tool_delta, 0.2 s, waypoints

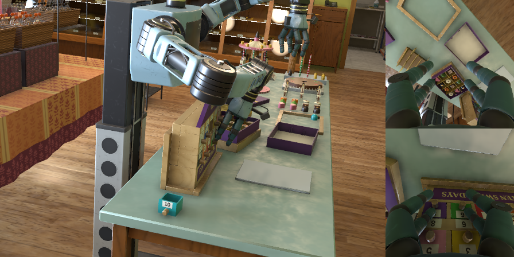R 141 484 1408, -35 94 5, -15 0 -99, 53, tips 19 -35 131, 19 34 131, -19 35 131, -19 -34 131. L 385 264 1764, 0 100 0, 43 0 -90, 54, tips 19 36 131, 19 -35 131, -19 -35 131, -19 36 131. Base. Camera 582, 3 32 95, 100 -9 0

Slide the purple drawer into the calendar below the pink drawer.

R515495492500500502501t500500500i500501500m500501500r500499500 L500500500500500500499t500499499i500500500m500499500r500499500 B500500500
